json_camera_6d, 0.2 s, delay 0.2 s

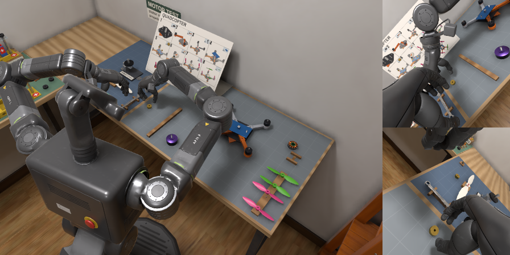R -187 -127 1270, 1 65 76, -89 -34 30, 34, tips 15 22 124, 23 71 125, 7 71 125, -10 40 66, -21 39 60. L -293 -124 1120, 1 65 76, -83 43 -36, 56, tips 15 -11 124, 21 -82 125, 4 -82 125, -12 -83 121, -28 -85 109. Base. Camera 935, 0 -65 -76
{"right": {"position": [-0.187, -0.127, 1.270], "rotation": [-0.457, 0.676, -0.578, -0.890, -0.342, 0.302], "gripper": 0.034, "thumb": [0.015, 0.022, 0.124], "index": [0.023, 0.071, 0.125], "middle": [0.007, 0.071, 0.125], "ring": [-0.010, 0.040, 0.066], "little": [-0.021, 0.039, 0.060]}, "left": {"position": [-0.293, -0.124, 1.120], "rotation": [0.559, 0.628, -0.542, -0.829, 0.429, -0.358], "gripper": 0.056, "thumb": [0.015, -0.011, 0.124], "index": [0.021, -0.082, 0.125], "middle": [0.004, -0.082, 0.125], "ring": [-0.012, -0.083, 0.121], "little": [-0.028, -0.085, 0.109]}, "base": [0.000, 0.000, 0.000]}

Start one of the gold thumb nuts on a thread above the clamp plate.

{"right": {"position": [-0.187, -0.123, 1.274], "rotation": [-0.449, 0.679, -0.581, -0.894, -0.336, 0.298], "gripper": 0.033, "thumb": [0.015, 0.022, 0.124], "index": [0.023, 0.071, 0.125], "middle": [0.007, 0.071, 0.125], "ring": [-0.010, 0.041, 0.065], "little": [-0.021, 0.039, 0.060]}, "left": {"position": [-0.292, -0.124, 1.120], "rotation": [0.559, 0.628, -0.541, -0.829, 0.429, -0.358], "gripper": 0.057, "thumb": [0.015, -0.011, 0.124], "index": [0.021, -0.082, 0.125], "middle": [0.004, -0.082, 0.125], "ring": [-0.012, -0.082, 0.121], "little": [-0.028, -0.084, 0.109]}, "base": [0.000, 0.000, 0.000]}
